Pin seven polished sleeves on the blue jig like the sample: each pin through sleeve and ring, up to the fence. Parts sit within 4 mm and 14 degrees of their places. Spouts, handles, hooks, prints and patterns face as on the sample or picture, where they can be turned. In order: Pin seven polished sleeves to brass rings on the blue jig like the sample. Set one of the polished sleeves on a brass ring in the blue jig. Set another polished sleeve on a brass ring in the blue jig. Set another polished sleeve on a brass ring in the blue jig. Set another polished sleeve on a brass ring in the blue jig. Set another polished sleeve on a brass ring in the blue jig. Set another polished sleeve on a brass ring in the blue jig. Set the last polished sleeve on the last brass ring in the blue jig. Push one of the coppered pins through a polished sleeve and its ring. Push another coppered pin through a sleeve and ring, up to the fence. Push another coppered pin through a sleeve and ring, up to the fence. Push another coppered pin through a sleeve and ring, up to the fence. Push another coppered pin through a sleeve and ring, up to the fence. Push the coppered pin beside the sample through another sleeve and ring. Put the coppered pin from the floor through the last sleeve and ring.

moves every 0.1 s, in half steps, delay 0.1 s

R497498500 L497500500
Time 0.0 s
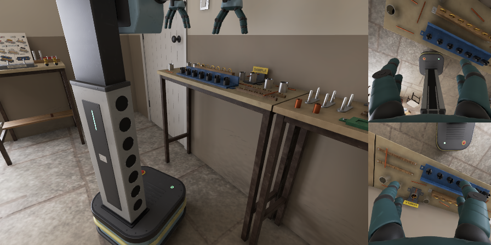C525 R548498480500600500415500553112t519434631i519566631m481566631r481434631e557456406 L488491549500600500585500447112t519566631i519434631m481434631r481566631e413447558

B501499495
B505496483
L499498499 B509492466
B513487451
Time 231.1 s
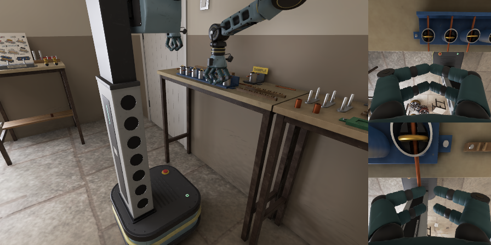C525 R534555466499600500558500418011t519487609i519514609m481514609r481486609e570471405 L482526550500600500557500418000t519507608i519493609m481493608r481506608e410462572

R510498504
R506500503
Re501494504
hold
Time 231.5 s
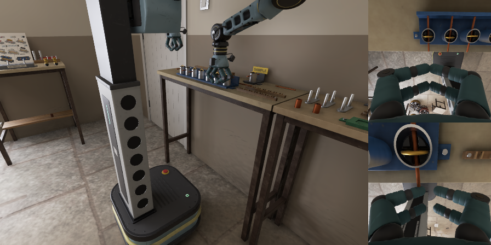C525 R536555468500600500558500418012t519486609i519514609m481514609r481486609e570471406 L482526550500600500557500418000t519507608i519493609m481493608r481506608e410462572

Lt500499499
hold
hold
R500494497t500500499 Lt500499500
R501486499500502500500t500494499i500506500m500506500r500494500
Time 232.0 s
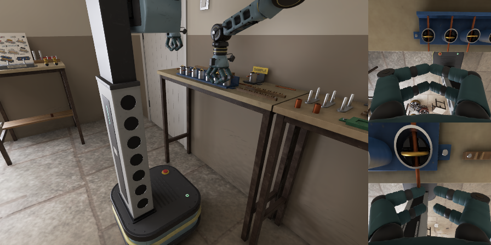C525 R536555468500600500558500418012t519486609i519514609m481514609r481486609e570470406 L482526550500600500557500418000t519507608i519493609m481493608r481506608e410462572

R504466499500506500500t500483503i500514504m500515504r500485504 Lr500499499
R511446500500514500500t500467515i500527518m500527518r500473518
R528424500500532500500t500451518i500537521m500537521r500463521
R544412499500554500500t500465515i500534516m500534516r500466516
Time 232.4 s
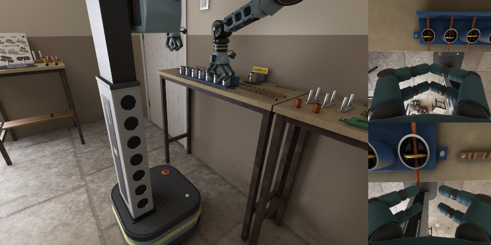C525 R537552468500600500556500417030t519476611i519522611m481522611r481478612e571468405 L482526550500600500557500418000t519507608i519493609m481493608r481506608e410462572

R562416498500574500500t500486507m500522507
R572426496499586501500t500501503i500512502m500511502r500488502
R579450498499592501500e495478466
R579470498499596501500r500498500e496486473
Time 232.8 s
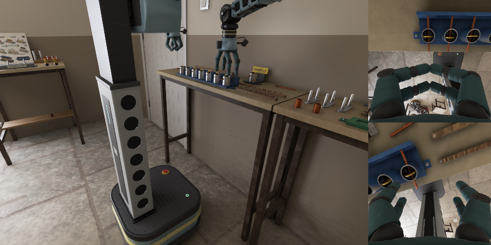C525 R546537468500600500522500402105t519438630i519559631m481559631r481441631e570463397 L482526550500600500557500418000t519507608i519493609m481493608r481507608e410462572

R581486499499596501500m500501500e497494480 Lt500498499
R579494498500596500500e496500484
R582498498500596500500e499500490
R581500496500596500500e497500494
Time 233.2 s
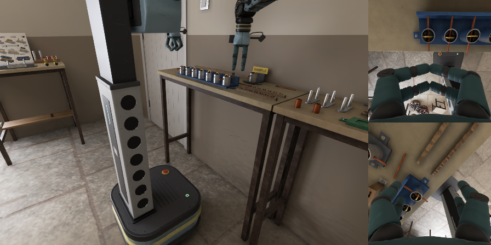C525 R558533468498600500473500404106t519439631i519562631m481561631r481439631e569461393 L482526550500600500557500418000t519506608i519493609m481493608r481507608e410462572

R581500496500596500500e499500499
R579500498500596500500
R579498498501596499500 Lt500499499
R581498499501596499500
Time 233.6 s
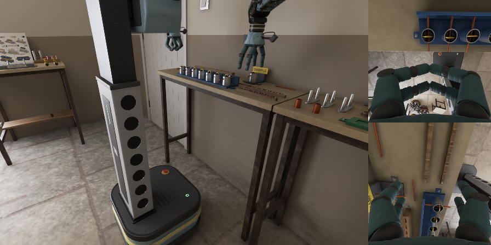C525 R572533468498600501426499433106t519439631i519562631m481561631r481439631e569462392 L482526550500600500557500418000t519506608i519493609m481493608r481507608e410462572

R579498498501596499500
R579500498500594500500 Li500501499
R579500498500594500500
R581502499501594499500
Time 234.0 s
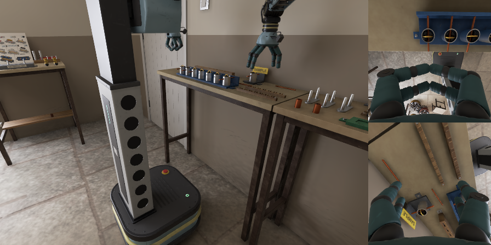C525 R585533468499600502402499482106t519439631i519562631m481561631r481439631e569462393 L482526550500600500557500418000t519506608i519493609m481493608r481507608e410462572

R579510501500596497500e507502530
R578524499500596497500e508504537
R576546498500594497500
R574568498500588497500
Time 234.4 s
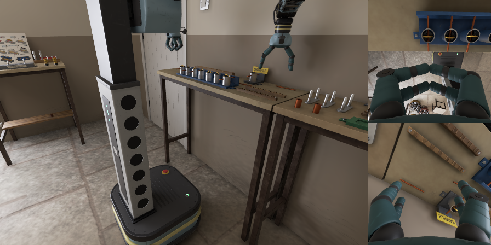C525 R599534468500600502407499536106t519439631i519562631m481561631r481439631e570463398 L483526550500600500557500418000t519506608i519493609m481493608r481507608e410462572

R559578498501572499500
R542576498501554499500
R524558499500532497500
R510536499 Lr500498500
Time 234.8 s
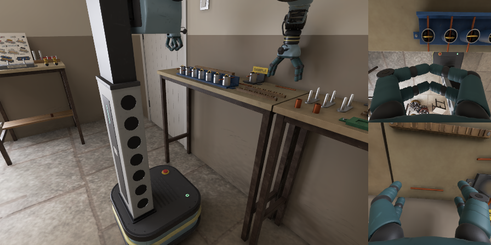C525 R612547468501600502437499578106t519439631i519562631m481561631r481439631e571468405 L483526550500600500557500418000t519506608i519493609m481493608r481507608e410463572

R501518499
Lr500498499
hold
hold
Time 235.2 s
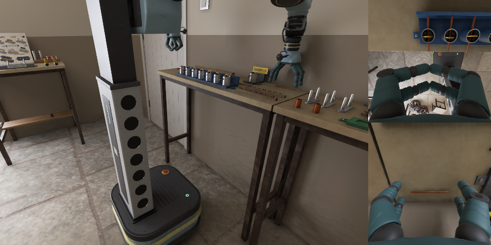C525 R613551468503600502442500582106t519439631i519562631m481561631r481439631e571470407 L482526550500600500557500418000t519506608i519493609m481493608r481506609e410463572

hold
R497506497
R497514497500500503500
R497520494
R497522497
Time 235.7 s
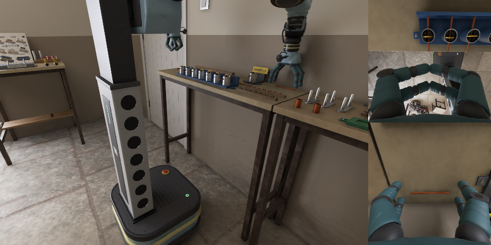C525 R613553467503600501442500582106t519439631i519562631m481561631r481439631e571471407 L482526550500600500557500418000t519506608i519493609m481493608r481506608e410463572

R497520497
R499518499
R499514499
hold
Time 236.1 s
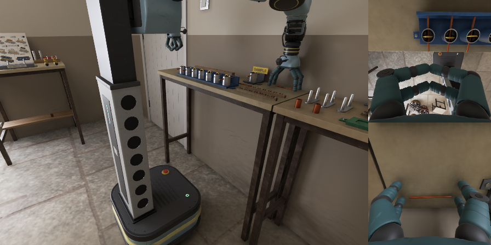C525 R613556467501600501442500582106t519439631i519562631m481561631r481439631e570473408 L483526550500600500557500418000t519506608i519493609m481493608r481506608e410463572

R499504499
hold
R499500499
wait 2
Rt500506500i500495500m500495500r500505500
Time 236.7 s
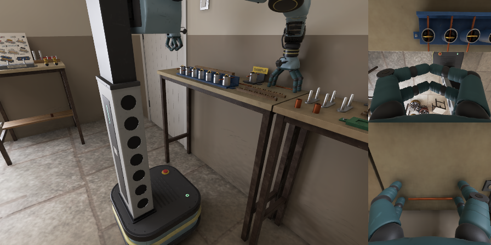C525 R613558467502600501442500582106t519439631i519562631m481561631r481439631e570473409 L482526550500600500557500418000t519506608i519493609m481493608r481506608e410463572

hold
Rm500495500r500505500 Lr500499499
Rt500505500i500496500m500495500r500505500
Ri500496500
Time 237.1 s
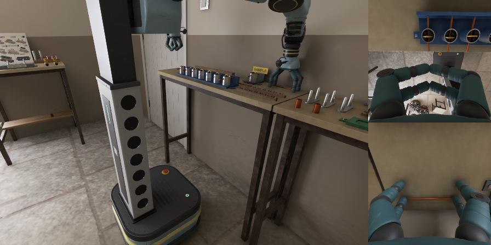C525 R613558467502600501442500582097t519444631i519557631m481556631r481444631e570473409 L482526550500600500557500418000t519506608i519493609m481493608r481506608e410463572

Rt500502500i500498500m500498500r500502500
Rt500502501i500497501m500496501r500504501
Rt500504501i500496501m500494501r500506501
R499500499500498500500
R497500500500494500500
R497500500500484500500
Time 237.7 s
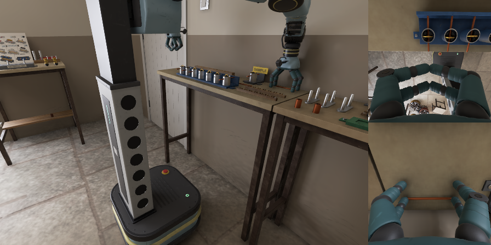C525 R613557467502600501442500582088t519448631i519552632m481554631r481446631e570473409 L482526550500600500557500418000t519506608i519493609m481493608r481506608e410463572

R496502501500468500500
R493502504500446500500
R487502507500424500500
R476502510500410500500
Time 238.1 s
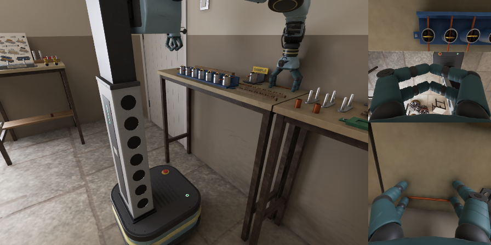C525 R613557468501600501430500572085t519450632i519551632m481551631r481447631e570473409 L482526550500600500557500418000t519506608i519493609m481493608r481506608e410463572

R462502512500404500500t500499500m500499500r500501500
R453502512500410500500m500501500
R455502508500422500500i500501500 Lr500498499
R463502505500442500500r500499500
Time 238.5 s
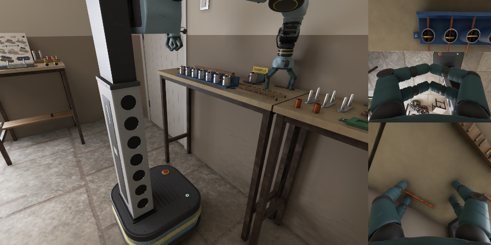C525 R608557470500600501404500528085t519449632i519551632m481549632r481450632e570473408 L482526550500600500557500418000t519506608i519493609m481493608r481506608e410463572

R476502501500464500500 Lt500499500
R486500500500480500500t500499500i500502500m500502500r500498500
Rt500495500i500505500m500506500r500495500
Rt500492499i500508499m500509499r500491499
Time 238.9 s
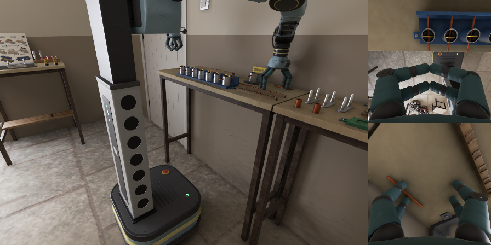C525 R603557471500600501400500502087t519448632i519552632m481551632r481449632e570473407 L482526550500600500557500418000t519506609i519493609m481493608r481506608e410463572

Rt500491499i500508499m500509499r500490499
Rt500493499i500507498
R499500499t500497500i500505499
Ri500502500m500502500
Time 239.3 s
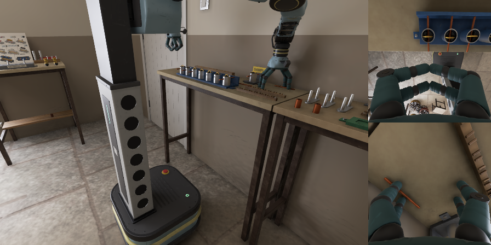C525 R603557471500600501400500501105t519439631i519560631m481560631r481440631e570473407 L482526550500600500557500418000t519506609i519493609m481493608r481506608e410463572

hold
hold
hold
R499490496500498500500 Li500502499
R496478493500492500500t500506500i500495500m500495500r500505500
